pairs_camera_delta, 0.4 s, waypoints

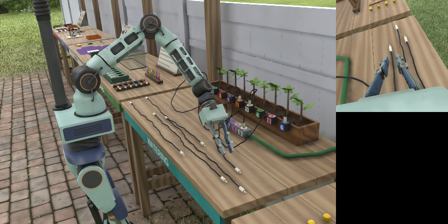R 235 146 1417, 32 88 -35, -93 21 -31, 24. Base. Camera 1595, -9 -93 -36

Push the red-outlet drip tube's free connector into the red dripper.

position x=+3 y=+11 z=-2 rotation rx=-0.3 ry=-0.1 rz=-0.3 | base forward=-1 left=+0 turn_left=+0.0
